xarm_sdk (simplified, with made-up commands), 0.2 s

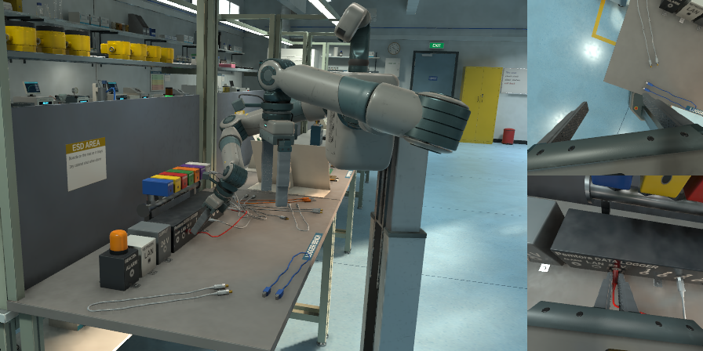R 574 -114 850, 54 -16 -83, -29 -96 0, 13. L 333 499 1148, 0 0 -100, 20 -98 0, 128. Base. Camera 392 1532 1405, -3 -98 -21, -100 3 4
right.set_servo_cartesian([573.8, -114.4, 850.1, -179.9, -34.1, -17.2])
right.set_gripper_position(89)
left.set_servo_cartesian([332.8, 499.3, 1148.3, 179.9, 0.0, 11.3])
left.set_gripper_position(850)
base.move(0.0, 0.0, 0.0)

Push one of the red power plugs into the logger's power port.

right.set_servo_cartesian([588.0, -118.5, 851.3, -179.9, -35.0, -17.3])
right.set_gripper_position(0)
left.set_servo_cartesian([333.6, 499.3, 1148.0, 180.0, 0.1, 11.3])
base.move(-0.2, 0.0, 0.0)
